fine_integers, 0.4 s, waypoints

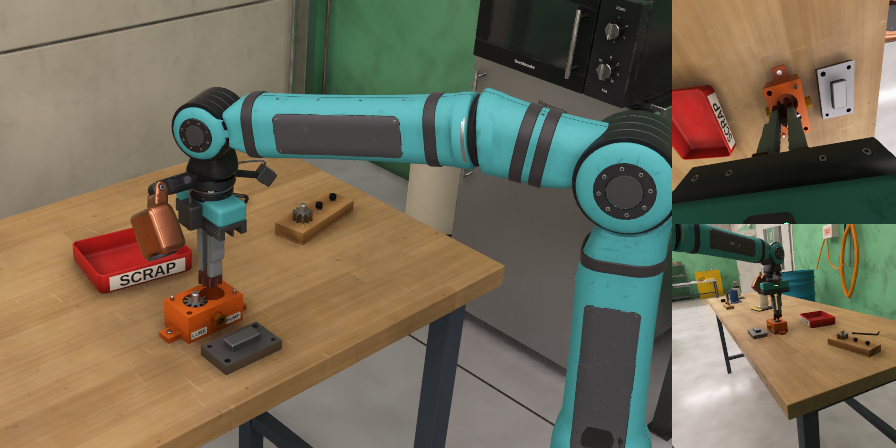R 647 37 94, 0 0 -100, -91 41 0, 11. Camera 3 1091 850, 34 -81 -48, -90 -42 6
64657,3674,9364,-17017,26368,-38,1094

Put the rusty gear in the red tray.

75126,300,12682,-3424,31238,16,0
